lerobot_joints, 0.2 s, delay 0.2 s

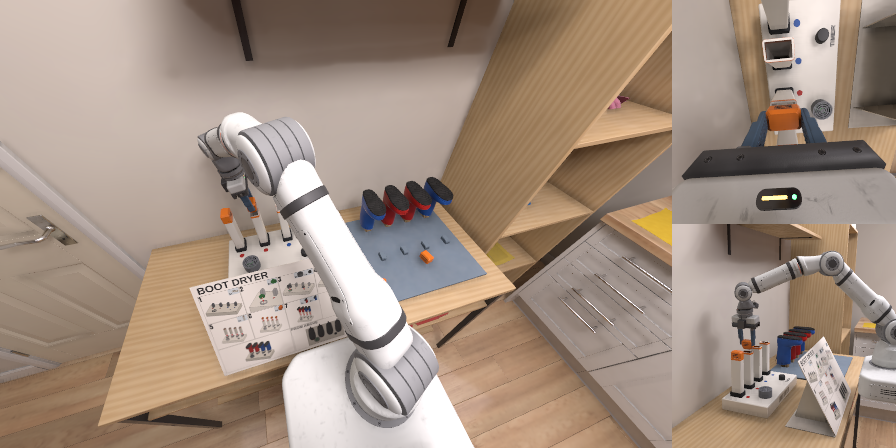R joints -25 42 73 -8 69 117, 648 236 267, 0 -14 -99, -100 0 0, 45. Torso joints 581. Base. Head -17 47. Camera 0 127 792, 65 -20 -73, -29 -96 0
{"j1.pos": -24.5, "j2.pos": 41.5, "j3.pos": 72.8, "j4.pos": -8.1, "j5.pos": 69.2, "j6.pos": 117.4, "grip.pos": 41, "t1.pos": 581.4, "forward.pos": 0.0, "left.pos": 0.0, "turn_left.pos": 0.0, "pan.pos": -17.0, "tilt.pos": 47.1}

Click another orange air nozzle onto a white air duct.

{"j1.pos": -24.4, "j2.pos": 42.8, "j3.pos": 74.2, "j4.pos": -7.8, "j5.pos": 66.3, "j6.pos": 117.5, "grip.pos": 29, "t1.pos": 581.4, "forward.pos": 0.2, "left.pos": 0.0, "turn_left.pos": 0.0, "pan.pos": -17.0, "tilt.pos": 47.1}
